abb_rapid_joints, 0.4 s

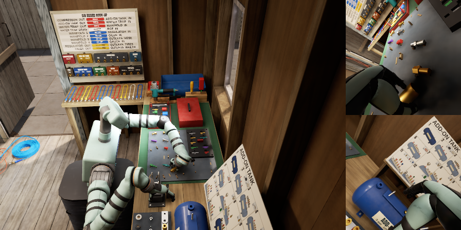R joints 3 95 58 117 138 -121 74, 387 -400 359, 0 0 -100, 100 0 0, 81, tips 13 -10 103, 18 89 104, 3 90 105. L joints 97 25 -90 76 -127 136 -39, 465 63 25, -9 -6 -99, 54 -84 0, 21, tips 13 -16 104, 13 -63 105, 5 -36 63. Torso joints 162. Base. Camera 420 -1111 1359, 3 80 -60, 100 -6 -2
T_ROB_R: MoveAbsJ [3.0,95.0,57.9,117.5,138.5,-120.8,73.9], vmax, fine, tool0;
T_ROB_R: g_MoveTo 80.6;
T_ROB_R: Set_thumb [12.7,-10.4,103.3];
T_ROB_R: Set_index [17.8,89.0,104.3];
T_ROB_R: Set_middle [3.4,89.7,105.3];
T_ROB_L: MoveAbsJ [97.4,25.1,-90.2,75.9,-127.2,135.9,-39.5], vmax, fine, tool0;
T_ROB_L: g_MoveTo 20.8;
T_ROB_L: Set_thumb [12.5,-16.1,104.5];
T_ROB_L: Set_index [12.6,-62.9,105.3];
T_ROB_L: Set_middle [5.4,-36.2,62.6];
Set_torso [162.4];
Set_base [0.0,0.0,0.0];

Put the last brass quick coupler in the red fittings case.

T_ROB_R: MoveAbsJ [3.0,95.0,57.8,117.5,138.4,-120.7,73.9], vmax, fine, tool0;
T_ROB_R: Set_thumb [12.6,-10.3,103.3];
T_ROB_L: MoveAbsJ [97.4,25.1,-90.1,76.0,-127.3,135.8,-39.4], vmax, fine, tool0;
T_ROB_L: g_MoveTo 12.3;
T_ROB_L: Set_thumb [12.6,-22.1,104.5];
T_ROB_L: Set_index [12.6,-57.9,105.3];
T_ROB_L: Set_middle [4.6,-36.2,62.2];
Set_base [0.1,-0.1,0.0];
